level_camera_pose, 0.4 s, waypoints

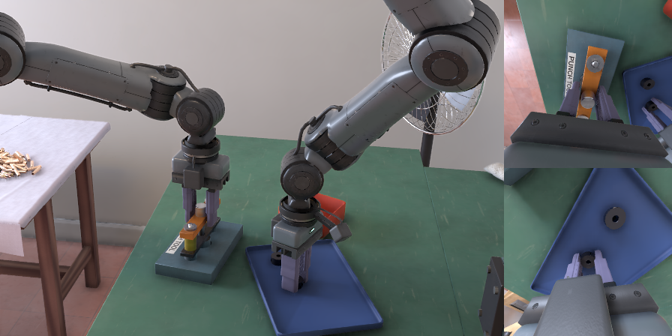R 94 685 1009, 0 100 0, 54 0 84, 27. L -79 621 1116, 0 100 0, 96 0 -29, 32. Base. Camera 702, 1 42 91, 100 -3 0
R524671502500600500554500584027 L480655529500600500596500471032 B500500500

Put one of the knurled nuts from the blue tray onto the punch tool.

R524670502500600500553500585016 L480654529500600500596500471042
